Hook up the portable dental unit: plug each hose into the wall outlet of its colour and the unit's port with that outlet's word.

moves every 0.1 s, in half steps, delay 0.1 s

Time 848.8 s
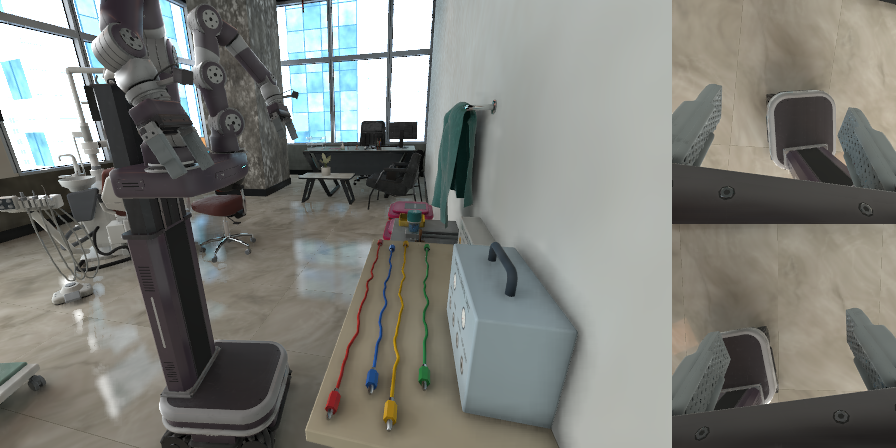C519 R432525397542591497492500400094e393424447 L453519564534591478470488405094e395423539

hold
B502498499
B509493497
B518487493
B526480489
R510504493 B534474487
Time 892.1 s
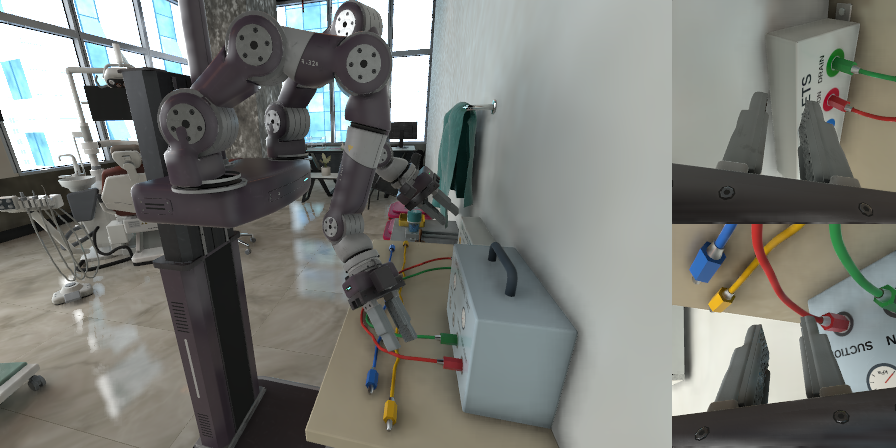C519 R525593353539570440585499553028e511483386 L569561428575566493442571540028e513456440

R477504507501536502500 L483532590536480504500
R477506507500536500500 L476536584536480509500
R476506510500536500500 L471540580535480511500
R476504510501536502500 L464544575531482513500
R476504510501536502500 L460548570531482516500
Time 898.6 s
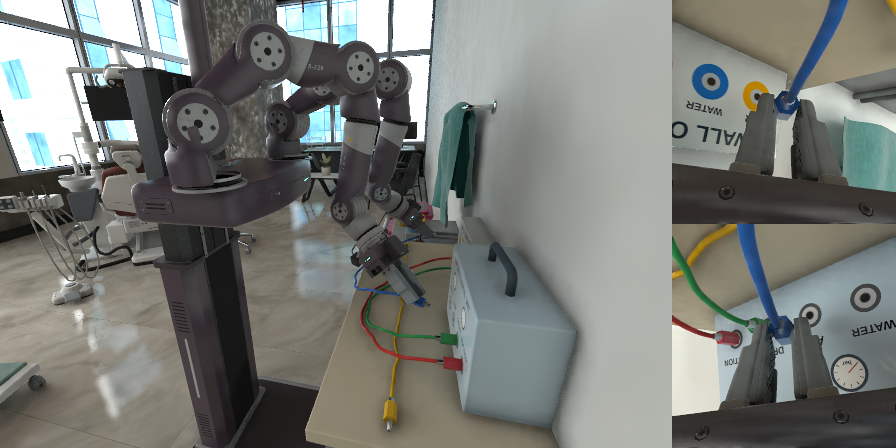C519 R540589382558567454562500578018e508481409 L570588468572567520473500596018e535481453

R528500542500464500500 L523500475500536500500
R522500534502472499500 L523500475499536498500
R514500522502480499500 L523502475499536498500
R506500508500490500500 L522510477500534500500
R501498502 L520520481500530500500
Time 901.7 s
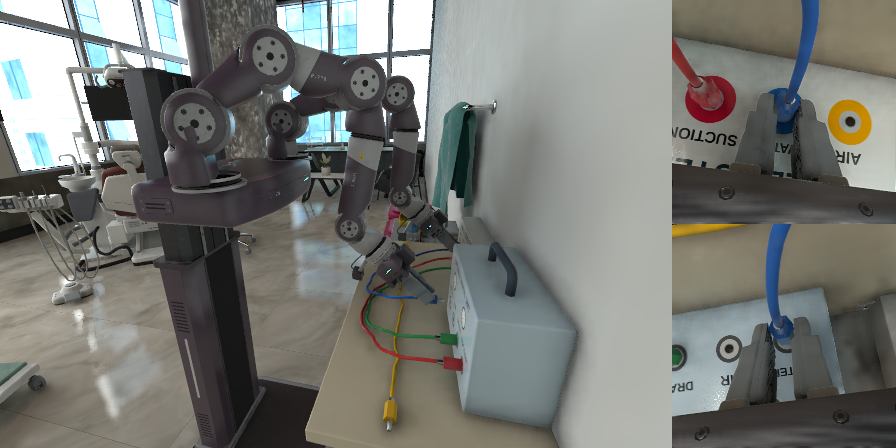C519 R549596393572567483524499597018e511488403 L589596456571568481526500597018e541488467

L493500499
hold
hold
L494500501500500500513
hold
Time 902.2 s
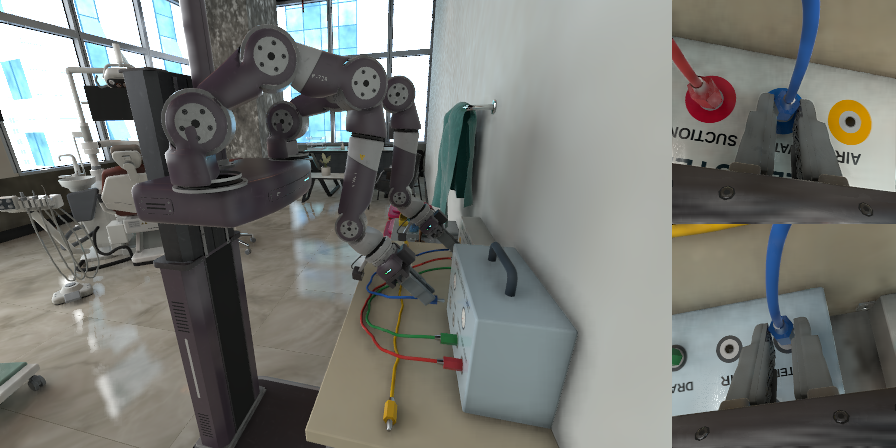C519 R549596393572567483524499597018e511488403 L589596456571567481525500597018e541488467

L497494499
L496490500
R499498498 L487480502
L480470501500500500505
R499498498 L476462497495498503500
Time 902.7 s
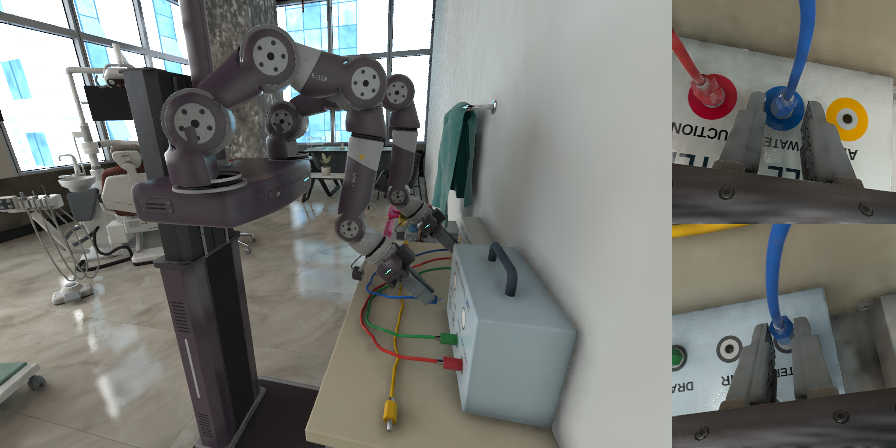C519 R549596393572567483524499597018e510488403 L587594456571568481525500597031e540486467

L476460488488496504500
L479462472481494503500
L484462459473492505500
L484462452469490509500
R500498500 L483460450467490510500
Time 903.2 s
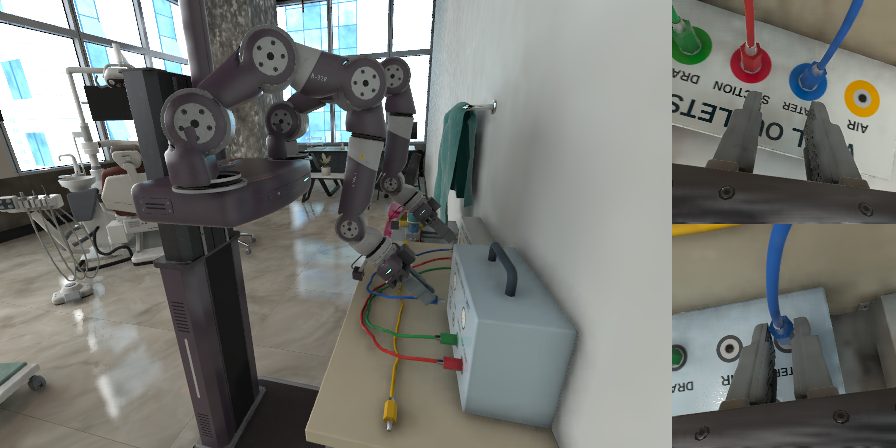C519 R549596393572567483524499597018e511488403 L581584451570567475521514597036e537477465

L483460448467490510500
R499498498 L483460448466490513500
L483460448467492515500
R499500498498500501500 L485462449467492515500
R500500500 L485464449468492516500
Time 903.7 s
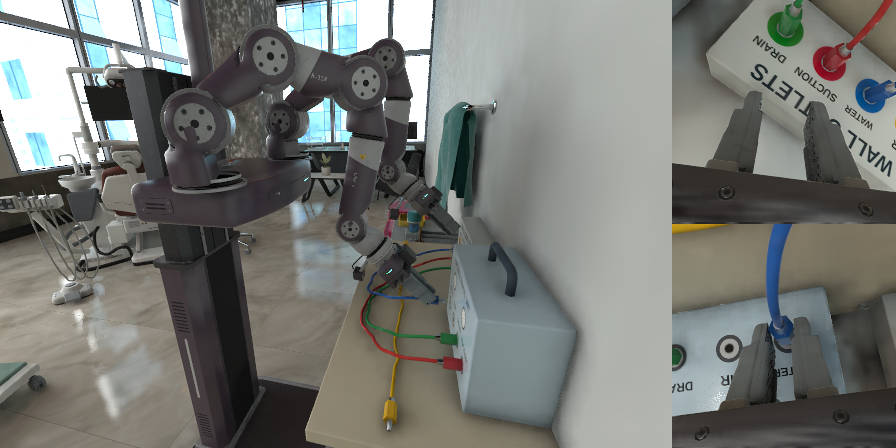C519 R549596393572567483524499597018e511488403 L577574437566565462508545589036e532468461

R500498500 L484464447469492518500
R500498500 L486466446472492519500
R499498498 L486470446472492519500
L487472444470492520500
R499500498 L487476444471492522500
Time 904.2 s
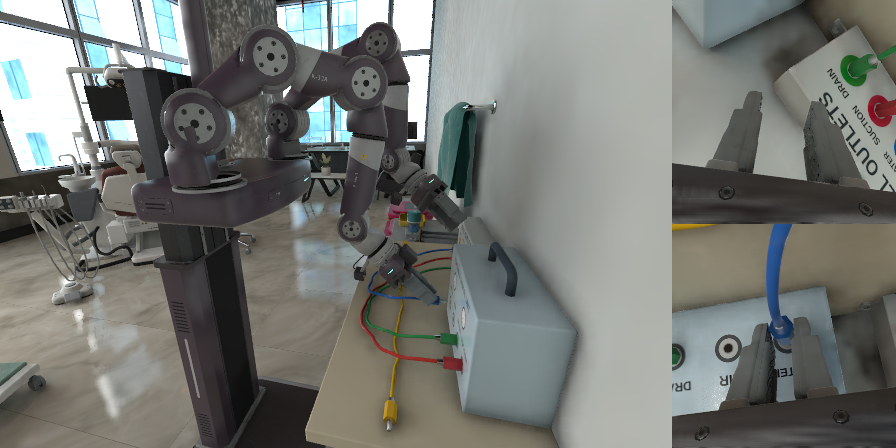C519 R550597392571568482524500597018e511488403 L574565423559563449491568573036e528461456

R500500500 L489476443473492523500
R500498500 L489478443474494524500
L489480443475494526500
L491482442475492526500
L492484441475492526500
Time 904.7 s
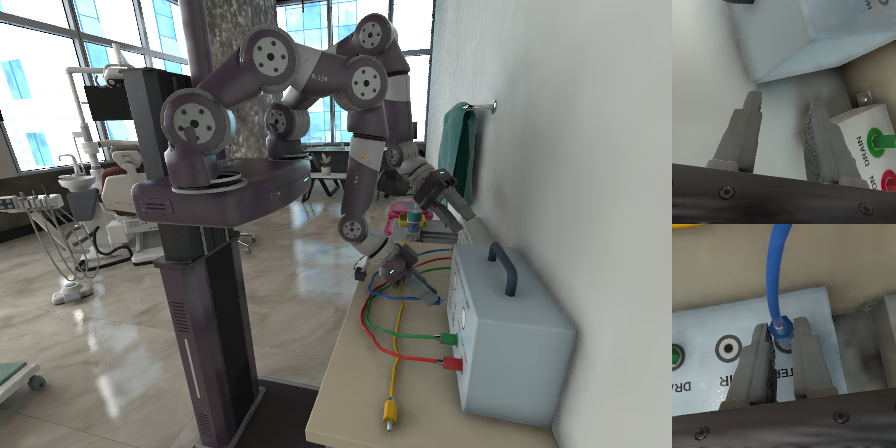C519 R550597392571568482524500597018e511488402 L572560408549561438469579553036e524458451

L491486439476494528500
R500498500 L491486439479494529500
L492486441479494529500
R499498498 L491488442480494531500
L492488441481494532500
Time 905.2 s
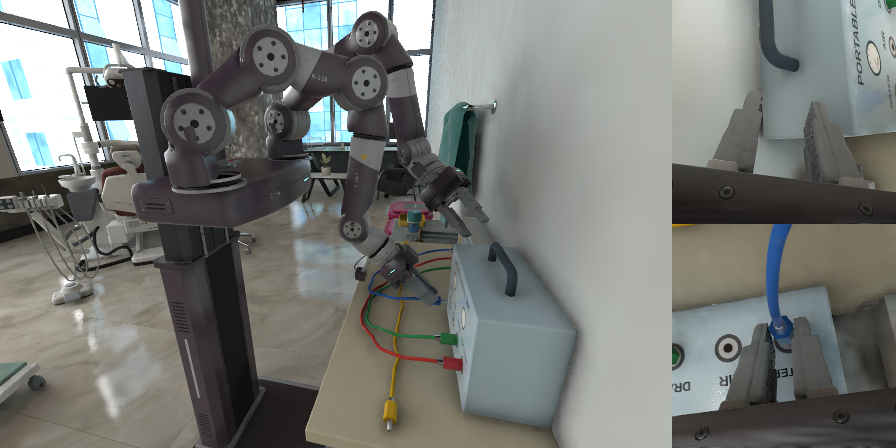C519 R550597392571568482524500597018e511488402 L570556391538558428445577533036e523459446

L491488444482494531500
L493490447485496528500
L498498452489496522500
L501510457493498513500
L504518464496498506500
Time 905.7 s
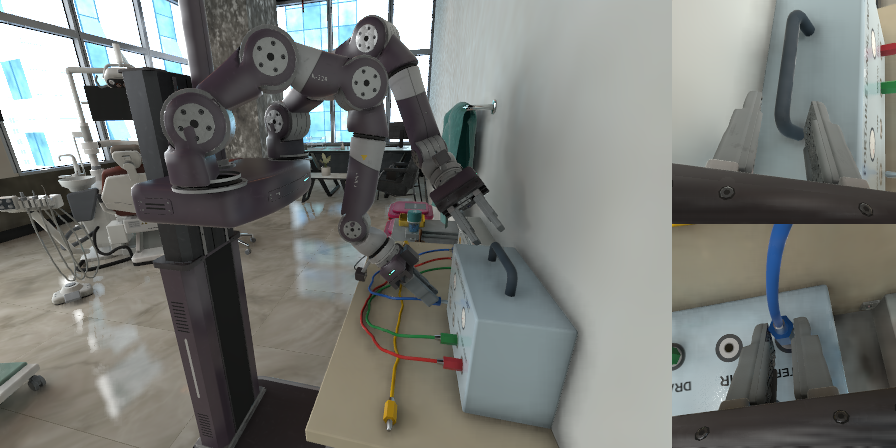C519 R550597392571568482524500597018e511488402 L569555376527556422425563520036e523463441

L505520470498500501494
L504514482
L501506493500500500500
hold
hold
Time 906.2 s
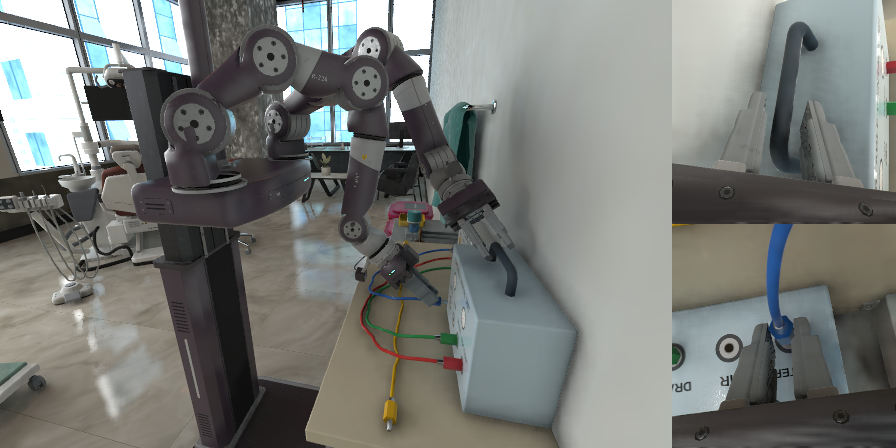C519 R550597392571568482524500597018e511488402 L571559369525556421423561519030e524469437

L498498501500500500470
hold
hold
hold
hold
hold
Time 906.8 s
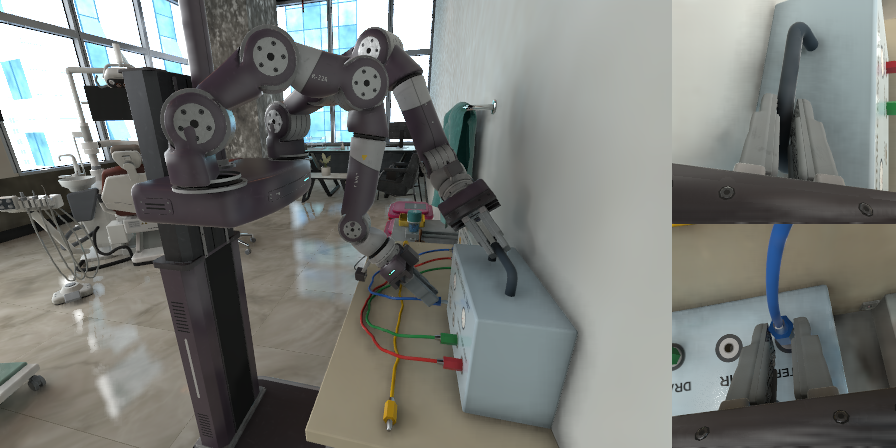C519 R550597392571568482524500597018e511488402 L571559369525556421423561519014e524469437

R509500500500498500500 L498502501
R517500498499498498500 L498506501
R521498496 L498508501
R521494494499500498500 L496512502
R526494493500500496500 L496516502
R526492493 L494518501
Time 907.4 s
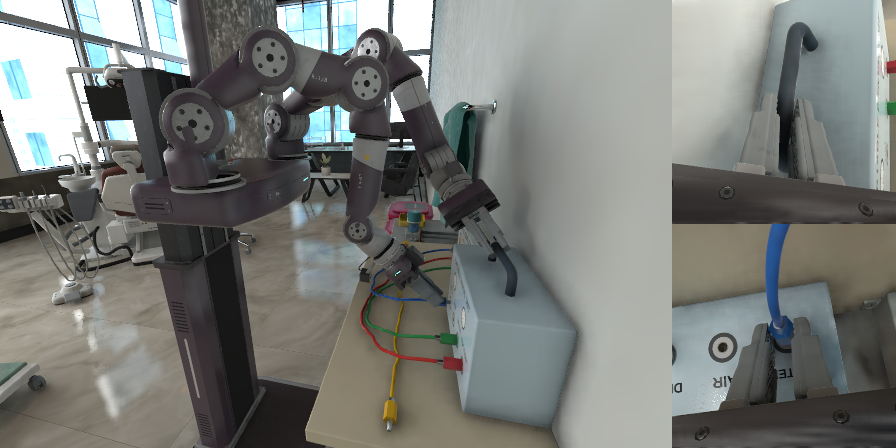C519 R553597391571568482523501597018e512488401 L571559369525555421424562519014e525469437

R528492493499500494500 L494520501
R532490493498500492500 L492520502
R537490493499502489500 L492520502502498504500
R538490492499502489500 L490520503
R537488493
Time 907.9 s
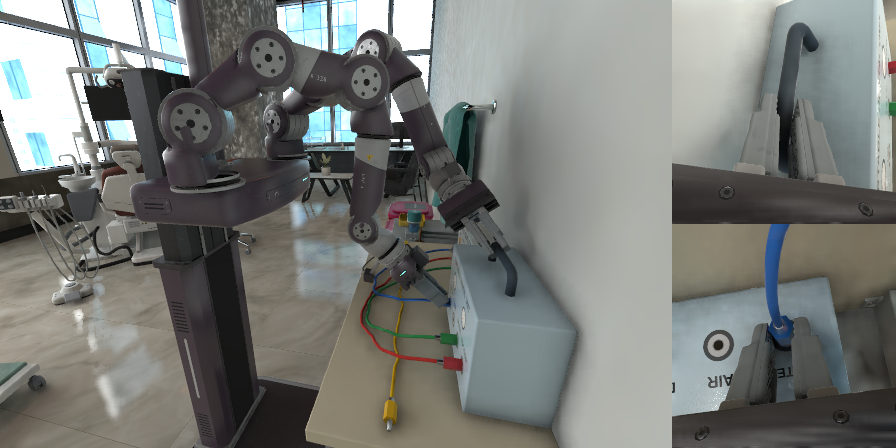C519 R555597391571568483523500597018e512488399 L571559369526554420425563519014e525470436

hold
R526492494 L492516502
R513494498499502494500 L496512502
R502498499499502498500 L498508501
R494500501500500500500 L500504500
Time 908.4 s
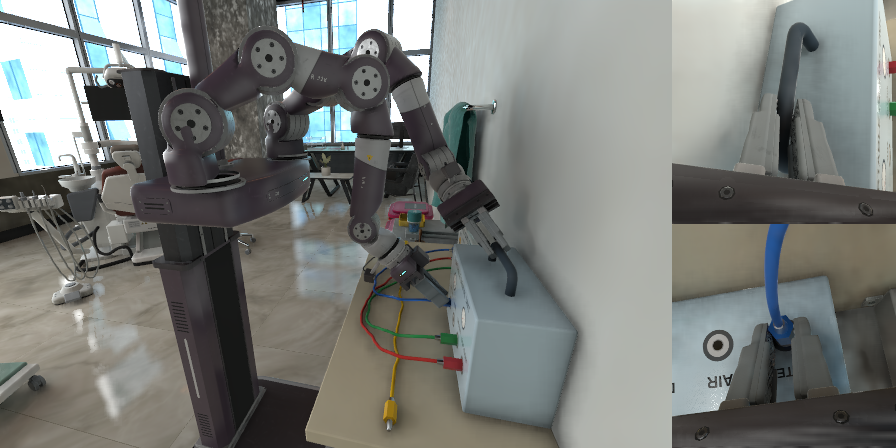C519 R555597391571568483523500597018e512488400 L571559369526555420425563519014e525470436

R492500502
L500502500
hold
hold
R494500501501500502513 L500500500499498503514
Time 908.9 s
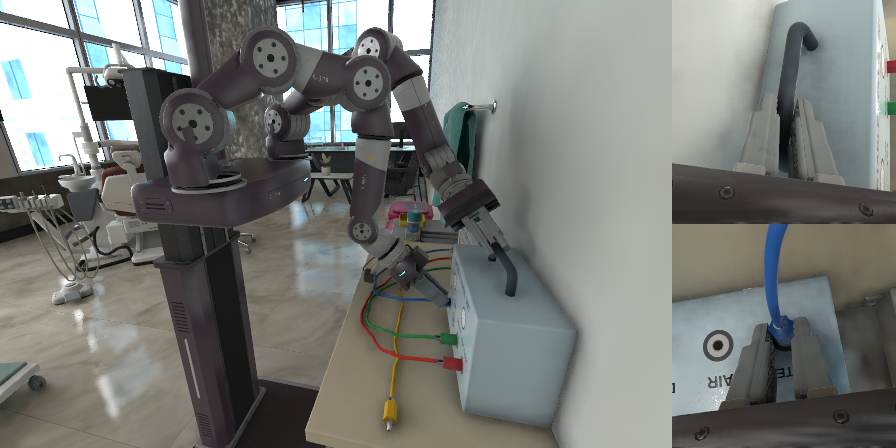C519 R555597391572567482524500597018e512488400 L571559369525556421424562519014e524469437

L499498503
R496496502 L497492504
R495490503 L496490509
R486480503 L493484517
R477472503500502500497 L490476528501500497500
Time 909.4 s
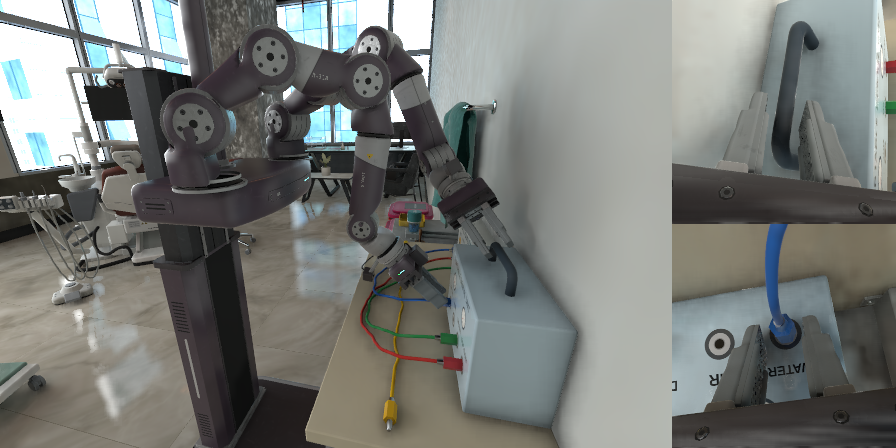C519 R554596391571568483523500597031e512487400 L571558371525556421423561519028e524468437

R471470497500508500500 L491474539502498495500
R470476486500516500500 L495480547504494491500
R471488470500526500500 L503492555508490485500
R472498458500534500500 L510504560514486479500
R469504453501538502500 L513508565517482476500
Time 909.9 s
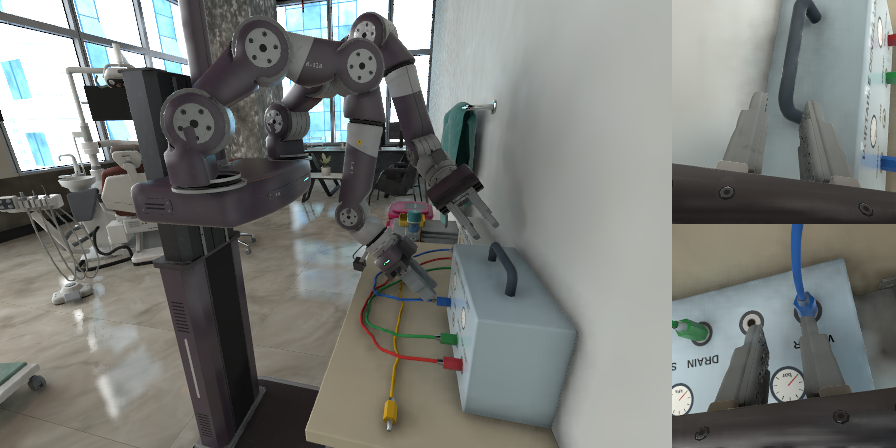C519 R547590387568568473538500593028e509481402 L570554383535557425428567517028e522460442

R467504449501538502500 L513508570519480475500
R467502449498540501500 L513510574523480475500
R468502451498540501500 L511510575527480477500
R469504453501540502500 L512510577526480480500
R468504451501540502500 L512510577527480482500
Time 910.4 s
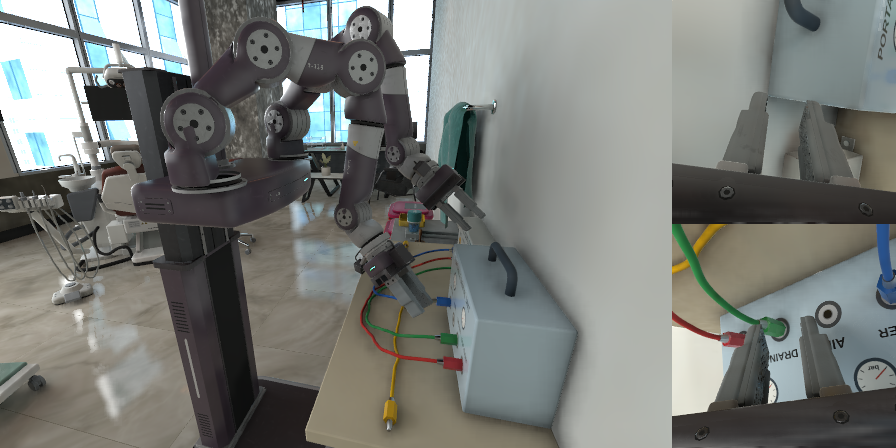C519 R539591373553569451568500573028e510482402 L574556402559559445441578520028e520457445

R468504451500538500500 L512510577529482483500
R469504453500538500500 L511510578531482486500
R469504453500540500500 L509512579532480488500
R469504453500540500500 L506514578533480490500
R467506454500538500500 L502516575532480493500
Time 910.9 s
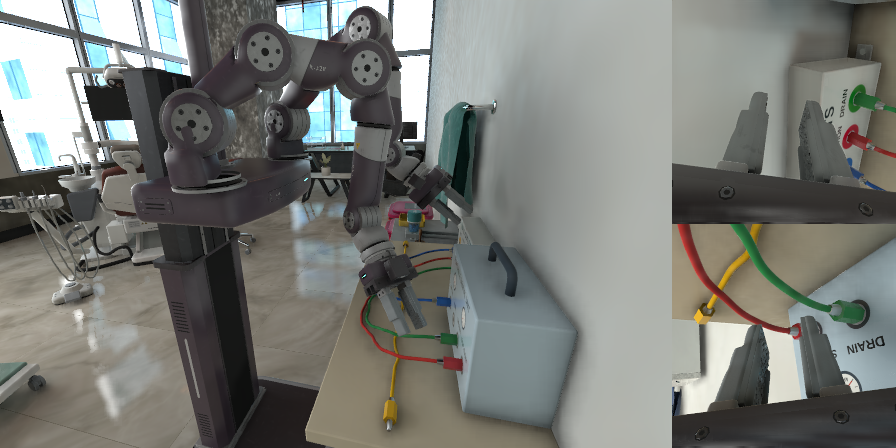C519 R531593360532569436590500544028e512483397 L577560423573562472447578533028e519456446

R467506454501538502500 L498518575534480496500
R470504455503538501500 L494522575535480498500
R470504455502538499500 L491526574534480501500
R469506457500538500500 L487530572534482505500
R471506461500536500500 L484532569533482508500
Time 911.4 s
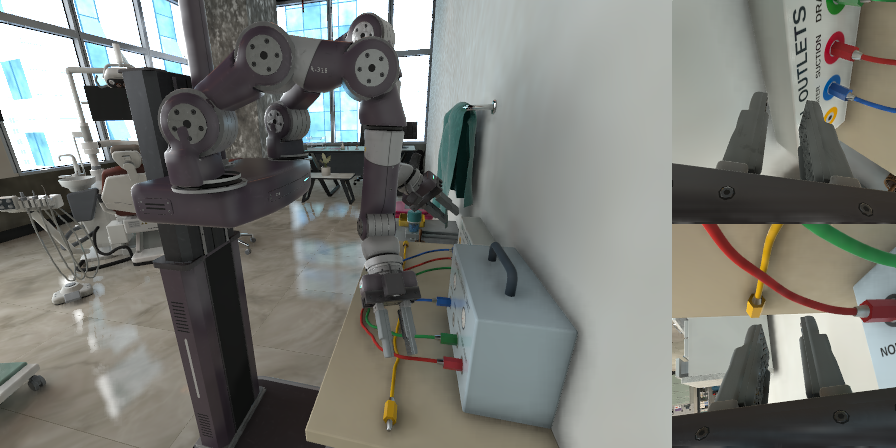C519 R523595347507571429600500510028e514484388 L576566443576564504441567546028e521460445

R477502469500528500500 L479536569531480509500
R485500479500520500500 L476538568531480511500
R490500489500510500500 L473540566531482516500
L470542565530482519500
L468544566526482520500
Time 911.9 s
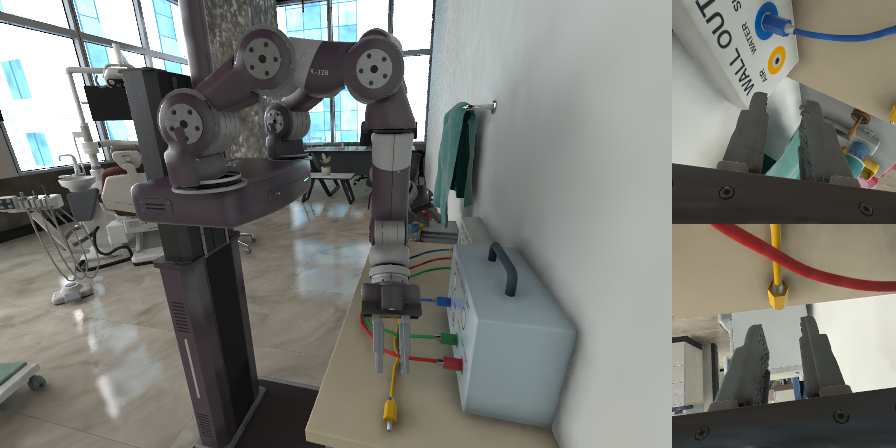C519 R519596341493571430599500490028e515485382 L570576461565567535427545551028e525468443

L468544566524482521500
L467544566522482525500
L466544565520482526500
L467544562516484528500
L467542558515486528500
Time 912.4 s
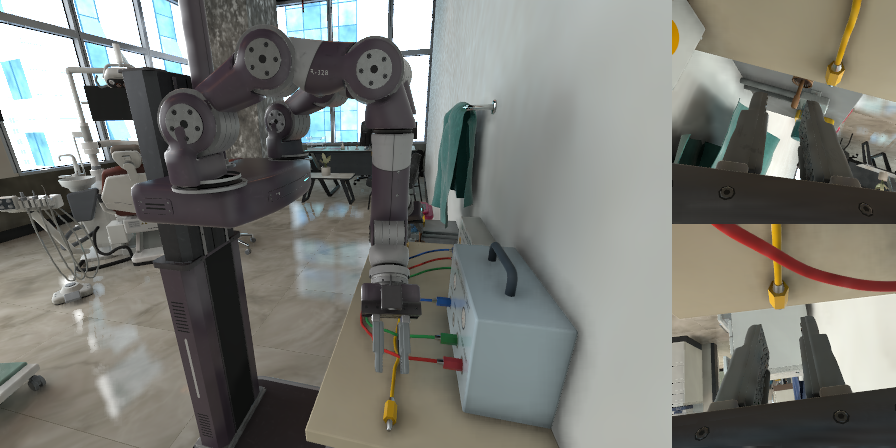C519 R519596341493571430600500490028e515485382 L561589479542569558412516545028e532479445

L474532545509488522500
L481520530506492515500
L489508514
L496502505501498502500
L498498501
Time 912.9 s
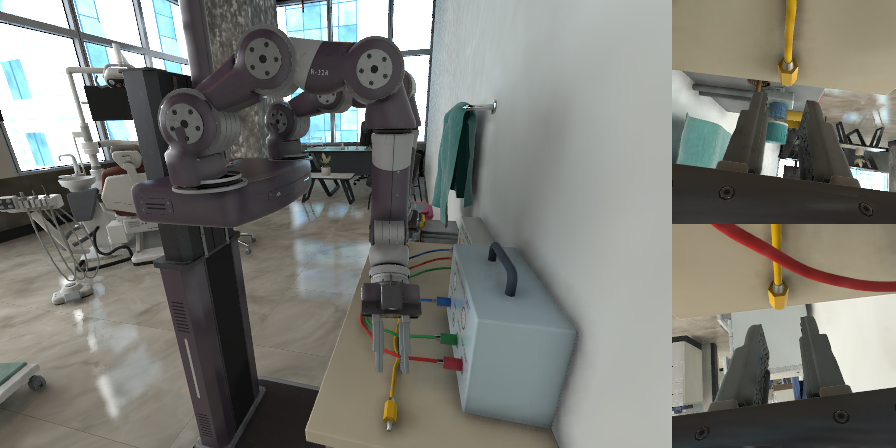C519 R519596341493571430600500490028e515485382 L557595487527571565408500538028e537485450

hold
hold
R497502495500504500500 L501502506502496499500
R495508487500510500500 L504506516504492498500
R494514476500516500500 L508512525505486497500
R493520470500518500500 L511518530507482496500
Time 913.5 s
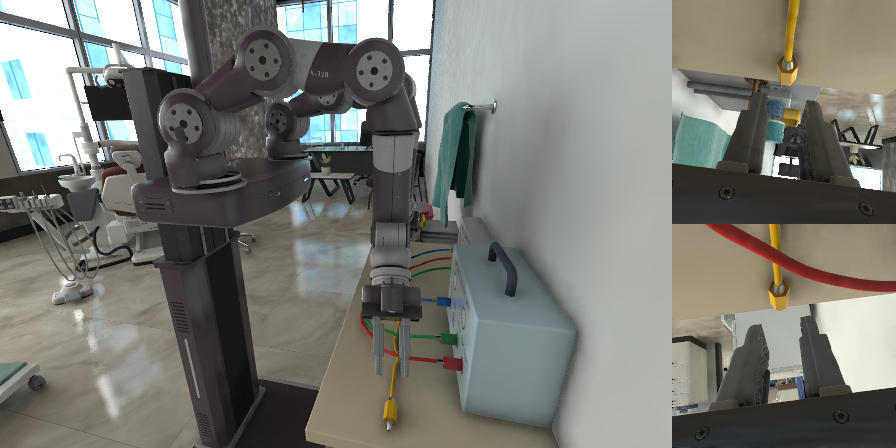C519 R519597340491571430599500487028e515486380 L557596489525570567406500535028e537487451

R494528476502514499500 L508526525505486497500
R495534487502510499500 L503532514503492496500
R495532496 L499532507
R497526499 L499528503
R498514501 L497516499
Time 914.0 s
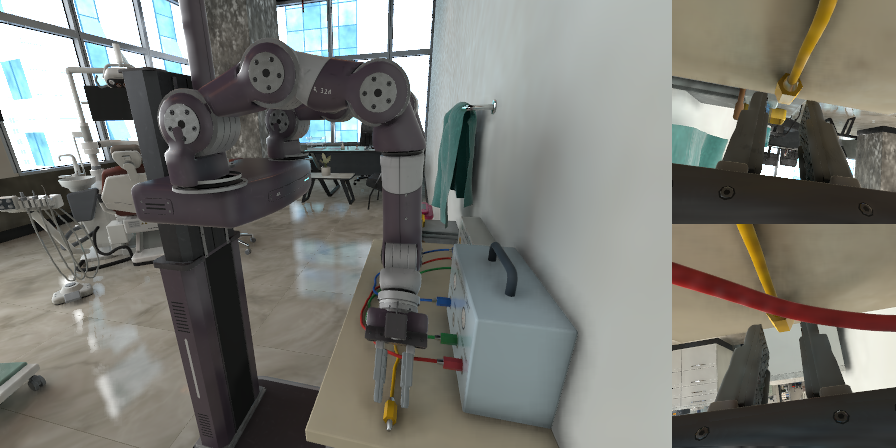C519 R518605335482571432597500475028e516494375 L559604494519566572403501525028e540497454

L497504499
R498500501
hold
hold
R496500502 L498500501
R496502502500500500472 L498502501500500500472
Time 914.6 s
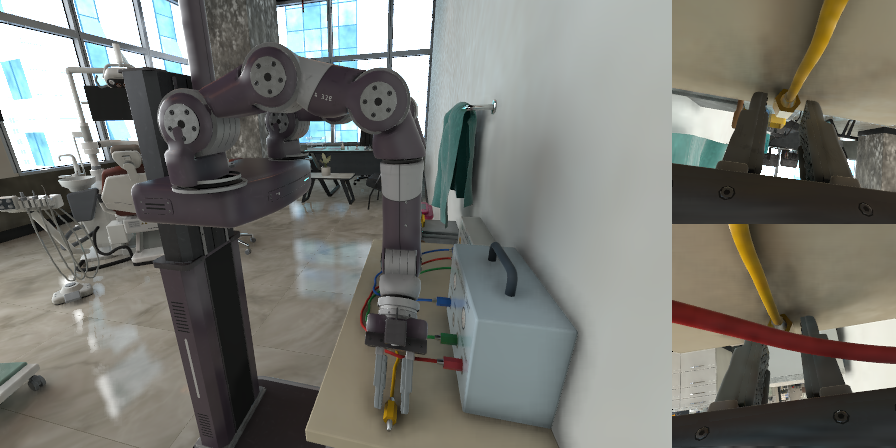C519 R518607335483571432597500476028e516496375 L559606494519567572403501525028e540499454

hold
R498500501
hold
R498496501 L498496501
R498480501 L498482501
R498460501499498498500 L498464501500502500500
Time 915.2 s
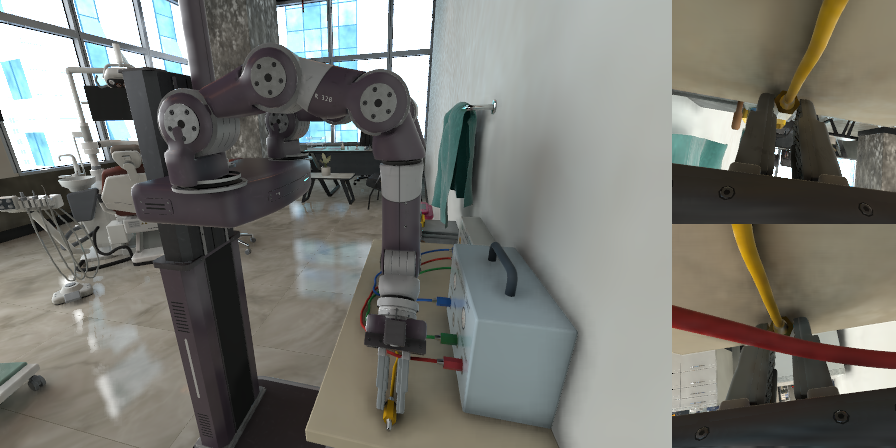C519 R518607335483571432597500476018e517497375 L559606494519567572403501525018e540499454

R498442501499490498500 L498444501502508499500
R499432503498482501500 L502432499502516499500
R505442511498474501500 L507438496500524500500
R513460520500468500500 L512456494501528502500
R520476530500464500500 L520474490503532501500
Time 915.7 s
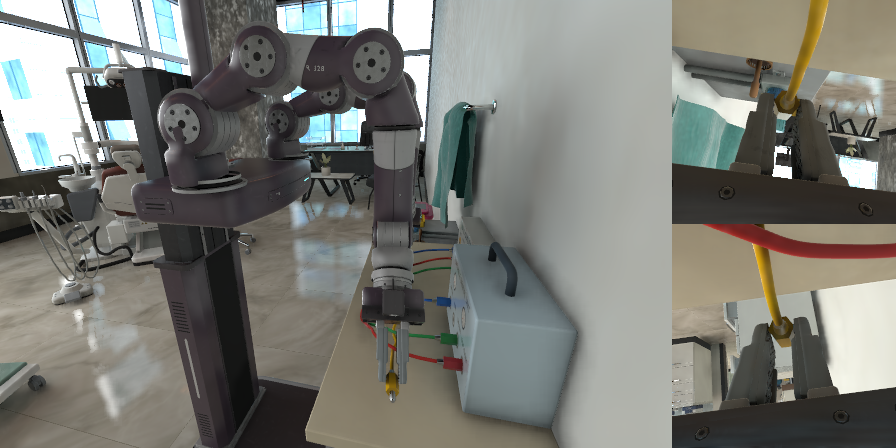C519 R519594336492571430599499489018e514483377 L560593494528567569407501537018e538485454

R524486537498462501500 L522486486502536499500
R525494541498462501500 L523492484500536500500
R525496544500462500500 L522494482500536500500
R525496544502462499500 L524494481500536500500
R524496542502462499500 L522496482499536498500
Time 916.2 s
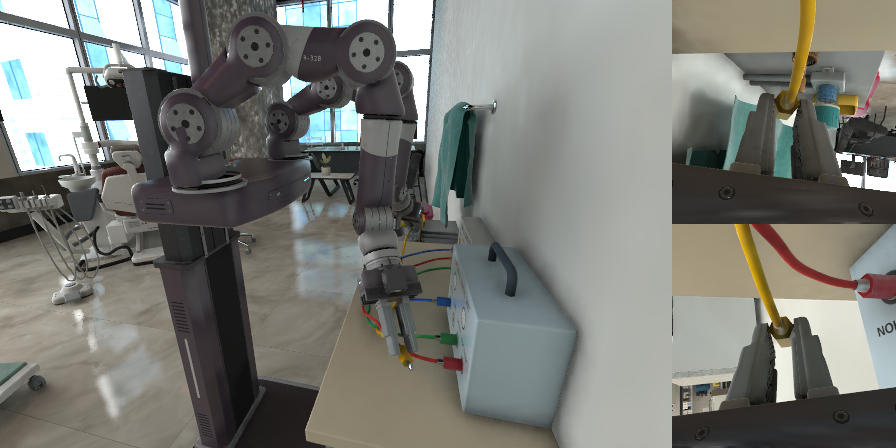C519 R525590346517571431597500523018e512479385 L566589490548566558423500564018e537481455

R524498542500462500500 L522498482498536501500
R525498544500460500500 L521496480498536501500
R525498544500460500500 L521498480500536500500
R523500545502462499500 L520498481499536498500
R521500545502462499500 L519498479500536500500
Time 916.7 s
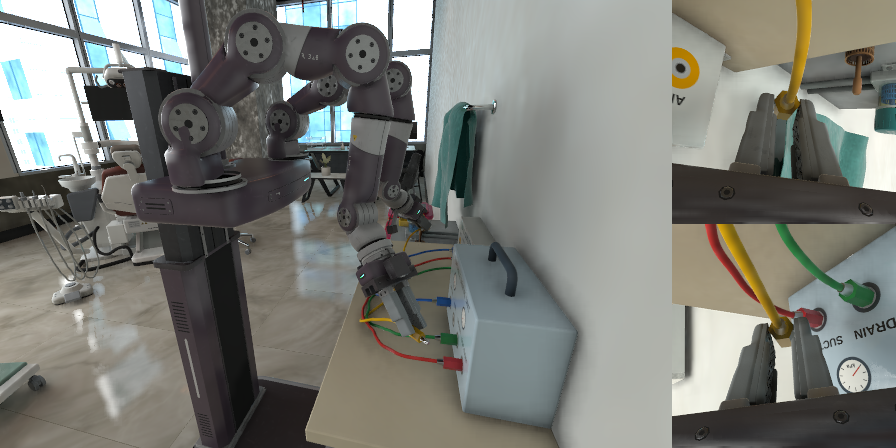C519 R532590358540571442582500557018e510479391 L573588485564566538449500586018e537481461

R523500545500462500500 L519498479500536500500
R522502543500462500500 L517500480500536500500
R523502545500460500500 L517500480500536500500
R521502545500460500500 L518500482500536500500
R520500544500464500500 L518500482498538501500
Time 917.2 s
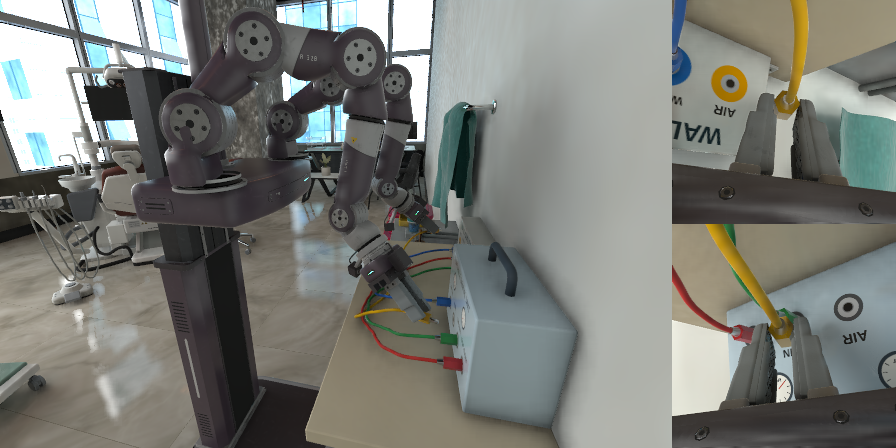C519 R539590370558571460557500582018e509479393 L578589479573566515480499598018e539481469

R515500533502472499500 L517500480498538501500
R509500522502480499500 L517502480500536500500
L515510481500532500500
R499498503 L512518485500528500500
L511528490500522500500
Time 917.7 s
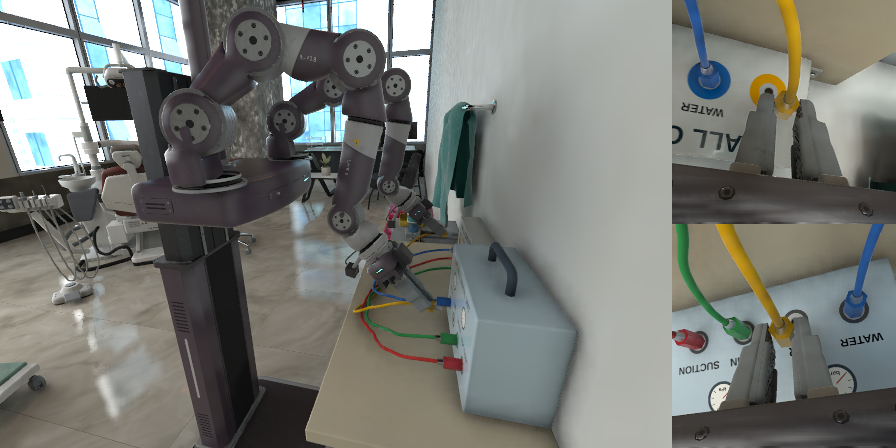C519 R543591378566571474536500593018e509480393 L583590474574567490514499599018e540482479

R497498499 L506530495500514500500
L503518496499508498500
Le515506503
L497498499500500500500
hold
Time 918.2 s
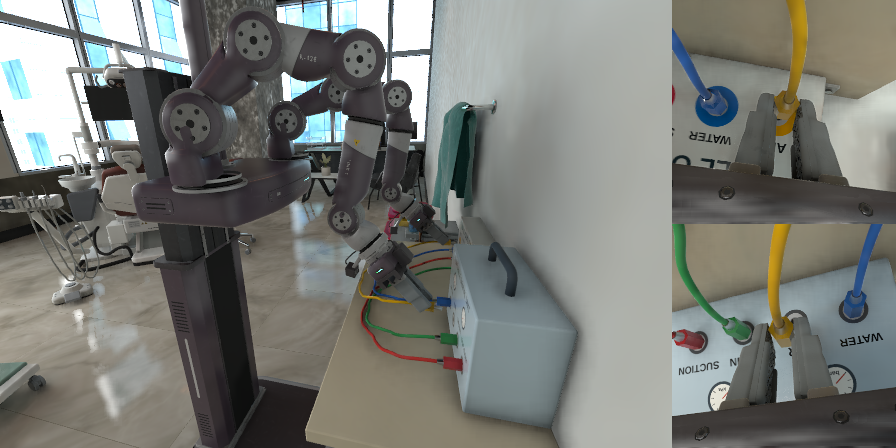C519 R543591378566571474537500593018e509480393 L585596472572566481526500597018e541488483

hold
R500502500500496500500 L504498498
R502508499500494500500 L509496495498500501500
R504518498500490500500 L514496493
R506526499500484500500 L519496493
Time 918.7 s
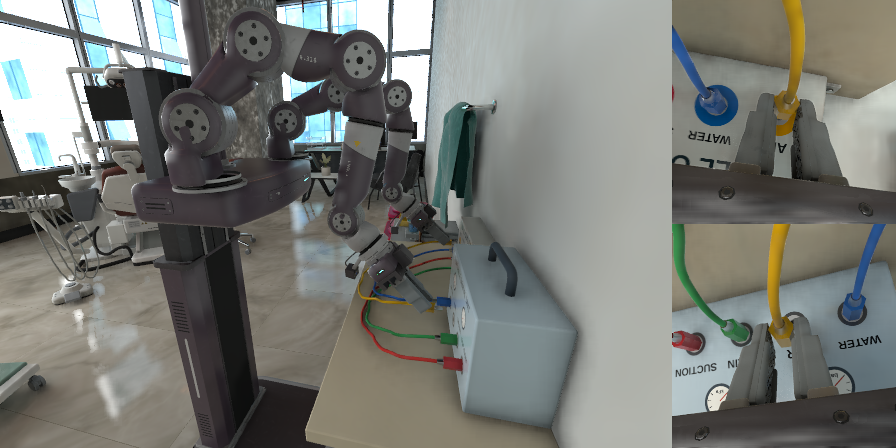C519 R543592378566571476535500594018e509481392 L586596472572567481526500597018e541488482

R506524499500484500500 L519496493
R502516499501488502500 L519496493501500497500
R500508500501492502500 L521494494500500496500
R500502500 L525492492
L525492492499502494500
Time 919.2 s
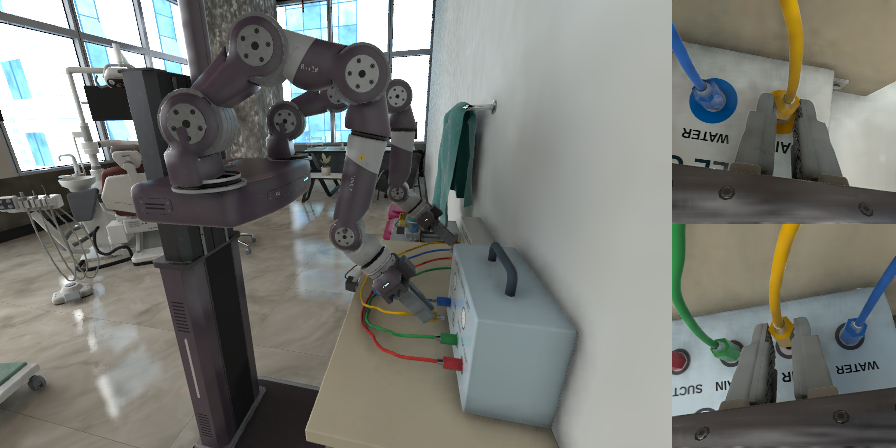C519 R544597379568572483523500597018e510486387 L590596471572567481525500597018e542488481

L529490492498502492500
L534490492497502490500
L537488490
L537488490499500489500
L536486491498500487500
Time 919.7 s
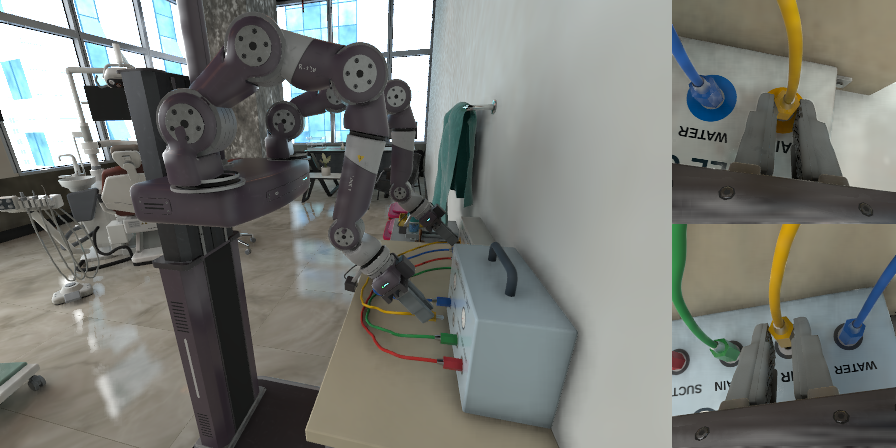C519 R544597379568572484523500597018e510486387 L592596470571567480526501597018e542489481

L528490493499500489500
L513492495499502494500
L504496498501502497500
L493498499500500500500
L491498500
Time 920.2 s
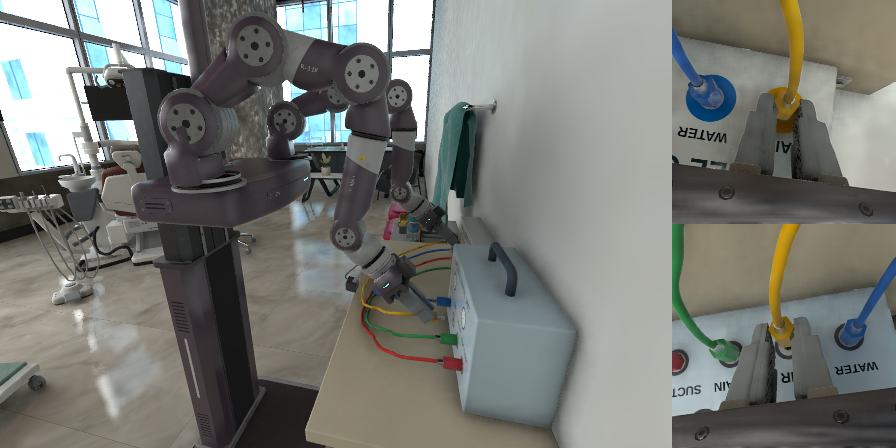C519 R545597379568572484523500597018e510486387 L592596471572567481526500597018e542488481

hold
hold
hold
hold
hold
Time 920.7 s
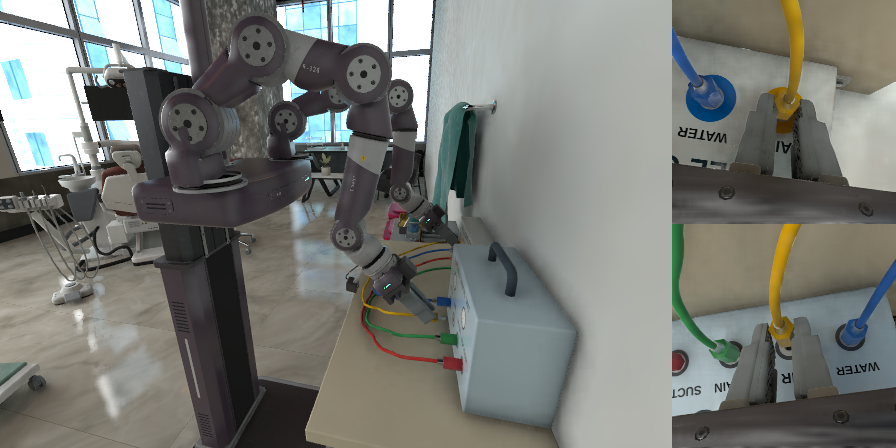C519 R545597378568572484523500597018e510486387 L592596470572567481526500597018e542488481

L493498499501500502513
hold
L493496499
L496492500
R502500499 L487482502
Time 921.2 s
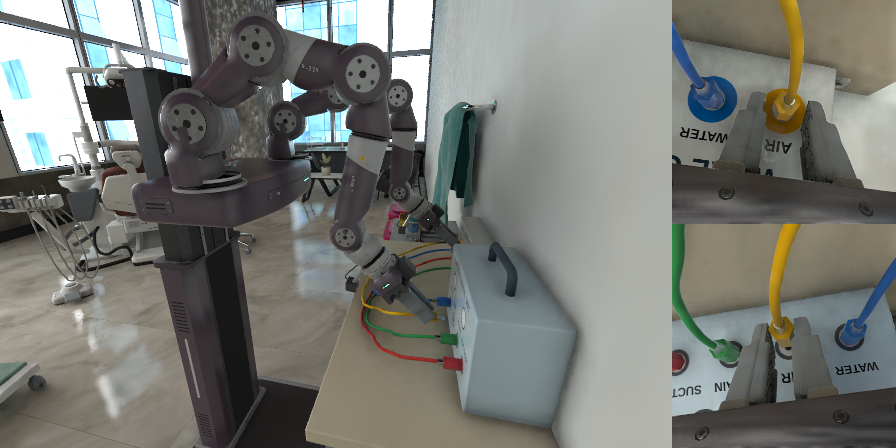C519 R544597379568572484523500597018e510486387 L591596471571567481526500597031e542488481

L479470502500500500505
L475462495494498501500
L477460482487496502500
L480460461480492506500
R499498498 L482462444474490506500
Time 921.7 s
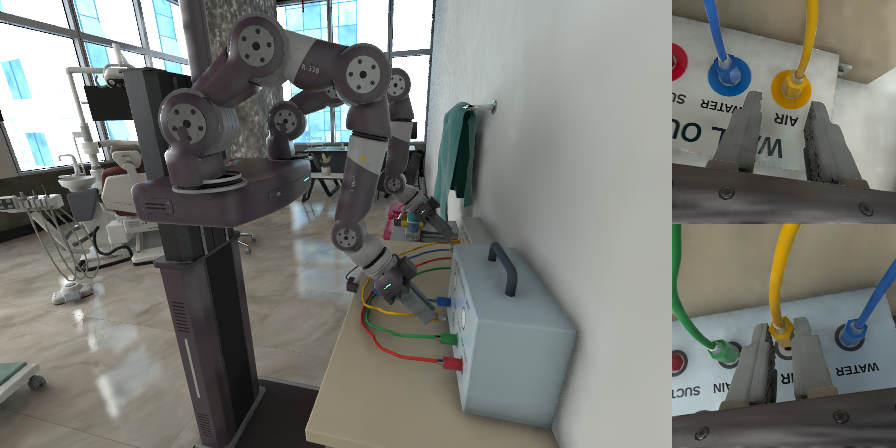C519 R545597379568572484523500597018e510486387 L587588469571567479524505597036e540480481

R501498497 L485462436469488509500
L486462433467488510500
R500498500 L485460431468488512500
R500498500 L483460432469488514500
R502498499 L483462432467488515500
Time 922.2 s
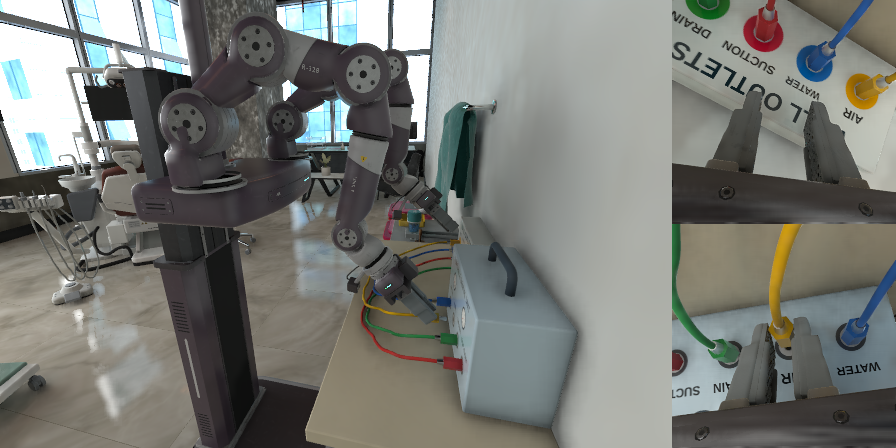C519 R545597378568572484523500597018e510486387 L583578452568566469511533594036e536471471

L483464432467488515500
R501498497 L485464431468488516500
L484466429471488517500
R500496500 L484468429471488517500
R500496500 L484472429469488518500
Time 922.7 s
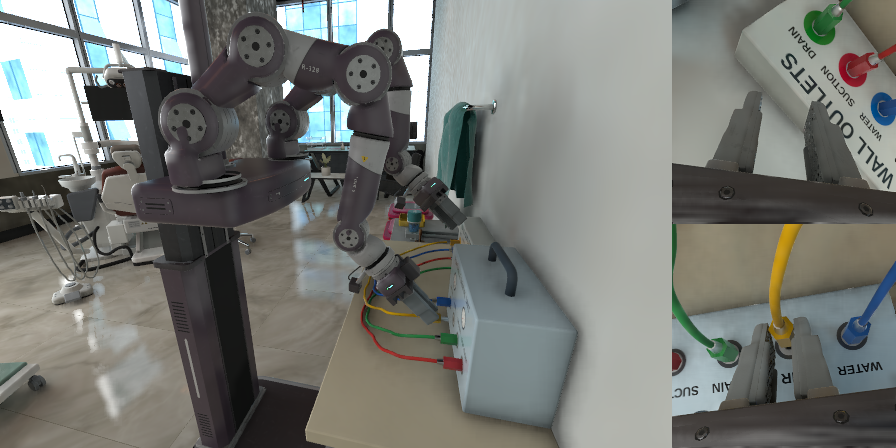C519 R546597378568572484523500597018e511486386 L579569434563565458493559581036e530463461

R502498499 L484472429470490520500
L486474429472490521500
R500498500 L484476429473490523500
L483476428472488524500
R500498500 L483478428473488523500
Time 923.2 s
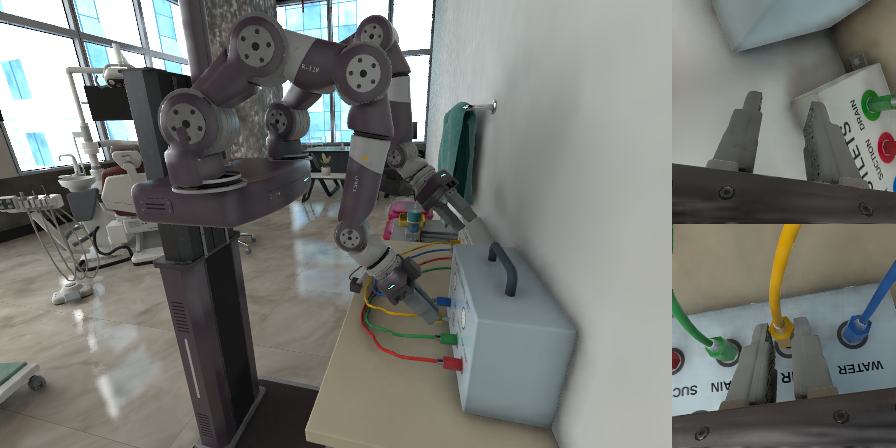C519 R547597378568572484523500597018e511486386 L575562414556564447472574561036e525458452

L485480427474490524500
L485480427475490526500
L483482428475490526500
R500498500 L483482428477490525500
L484482429478490527500
